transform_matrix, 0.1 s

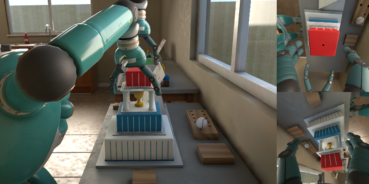R 406 -190 284, 14 33 -93, -92 40 0, 126, tips 0 -72 145, 12 71 147, -12 71 147. L 433 -26 348, 0 0 -100, 99 -12 0, 111, tips 0 65 146, 12 -63 147, -12 -63 147. Base. Camera 342 -928 474, 10 96 -26, 99 -10 -2
right matrix: -0.374 -0.917 0.138 0.406 -0.857 0.398 0.328 -0.190 -0.356 0.005 -0.935 0.284; gripper: 0.126; thumb: 0.000 -0.072 0.145; index: 0.012 0.071 0.147; middle: -0.012 0.071 0.147
left matrix: 0.119 0.993 0.004 0.433 0.993 -0.119 -0.003 -0.026 -0.002 0.004 -1.000 0.348; gripper: 0.111; thumb: 0.000 0.065 0.146; index: 0.012 -0.063 0.147; middle: -0.012 -0.063 0.147
base: 0.000 0.000 0.000

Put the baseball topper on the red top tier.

right matrix: -0.377 -0.916 0.139 0.410 -0.855 0.402 0.327 -0.191 -0.356 0.005 -0.935 0.284; thumb: 0.000 -0.070 0.146; index: 0.012 0.069 0.147; middle: -0.012 0.069 0.147
left matrix: 0.118 0.993 0.002 0.433 0.993 -0.118 -0.009 -0.022 -0.008 0.003 -1.000 0.348; gripper: 0.112; thumb: 0.000 0.067 0.146; index: 0.012 -0.066 0.147; middle: -0.012 -0.066 0.147
